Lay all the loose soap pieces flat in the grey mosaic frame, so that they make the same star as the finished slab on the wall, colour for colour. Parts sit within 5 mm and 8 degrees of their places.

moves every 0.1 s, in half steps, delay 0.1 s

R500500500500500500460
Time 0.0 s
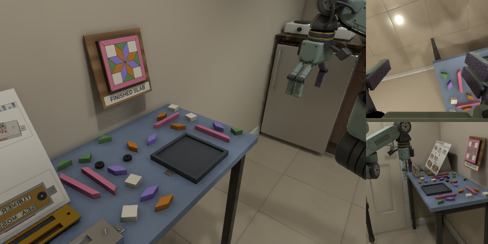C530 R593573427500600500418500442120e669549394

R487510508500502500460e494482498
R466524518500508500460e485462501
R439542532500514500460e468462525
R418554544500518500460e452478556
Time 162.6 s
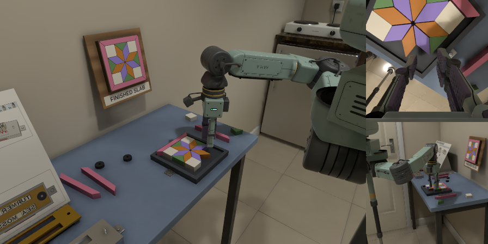C530 R528610424500600500507500600036e618561431

R575500578500528500500
R576502581500528500500
R571504577501528498500
R566506568501526498500
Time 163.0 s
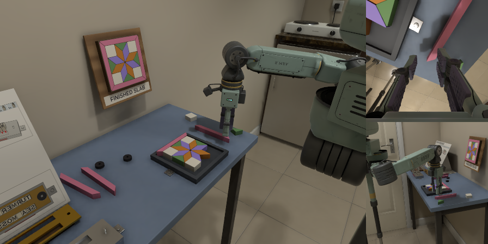C530 R542611438499600499524501597036e632562423

R549508550503518499500
R533510532503512499500
R515508518
hold
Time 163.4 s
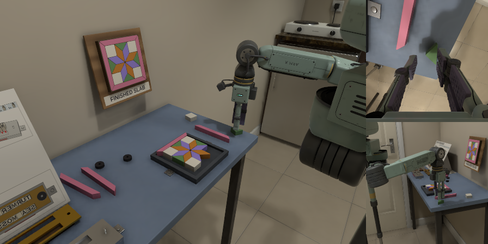C530 R551613448500600500536500593036e636563419

R500500500500500500500
hold
R500500500
R495510503
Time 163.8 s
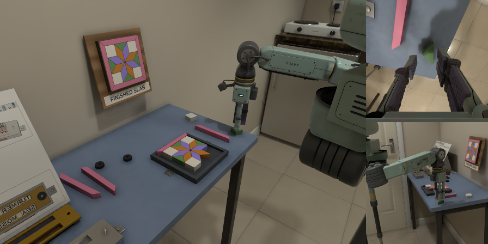C530 R551613448500600500536500593036e636563419

R494522506500498500500
R494528504
R497526501
R500514500
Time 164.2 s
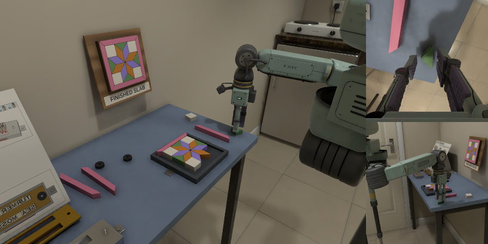C530 R550617449500600500536500593036e636566420

hold
hold
hold
R500500500500500500480
hold
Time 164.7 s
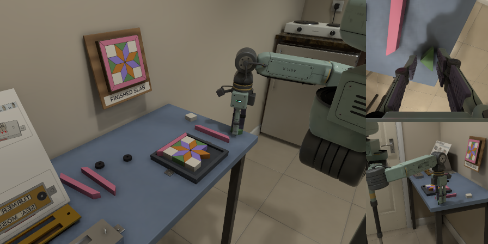C530 R550618449500600500536500593036e636566420

hold
hold
hold
hold
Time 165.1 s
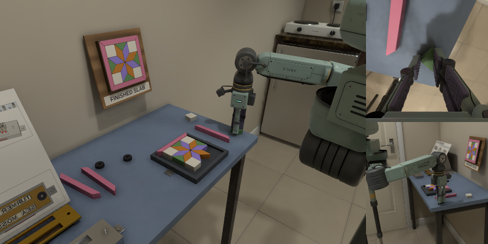C530 R550618449500600500536500593023e636566420

hold
R500500500500500500492
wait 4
R500480500
R499460497500502500500
R490454486500516500500
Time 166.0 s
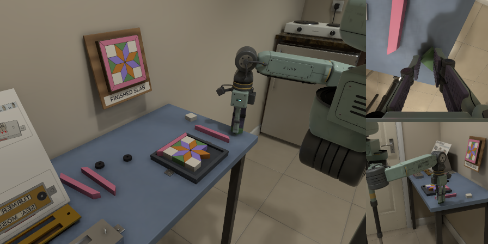C530 R550614448500600500536500593023e636564420

R478464471500534500500
R465474454500556500500
R457482441500570500500e475468513
R454488436500576500500
